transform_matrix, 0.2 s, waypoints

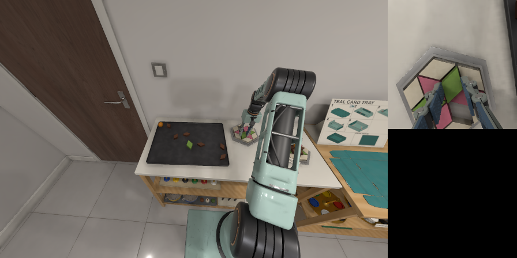R 602 -167 51, 0 -1 -100, -4 100 -1, 34. Base. Camera 0 140 714, 68 4 -73, 6 -100 0
matrix: -0.999 -0.044 0.001 0.602 -0.044 0.999 -0.008 -0.167 -0.001 -0.008 -1.000 0.051; gripper: 0.034
base: 0.000 0.000 0.000

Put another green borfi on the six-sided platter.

matrix: -0.999 -0.044 0.002 0.602 -0.044 0.999 -0.009 -0.167 -0.002 -0.009 -1.000 0.047; gripper: 0.032
